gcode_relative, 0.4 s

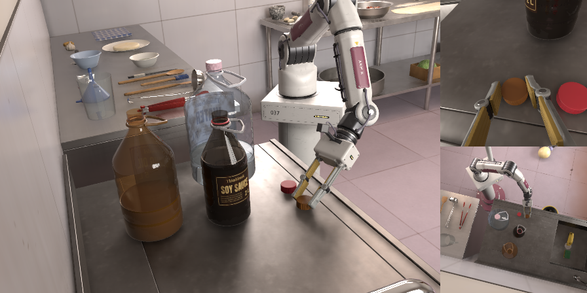R 646 200 25, 72 -36 -59, -45 -89 0, 43. Camera 1620 459 674, -80 -41 -44, -42 91 -8

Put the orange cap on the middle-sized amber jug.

G91 G1 X0.3 Y-2.5 Z24.3 A0.0 B0.0 C2.2 S28.6
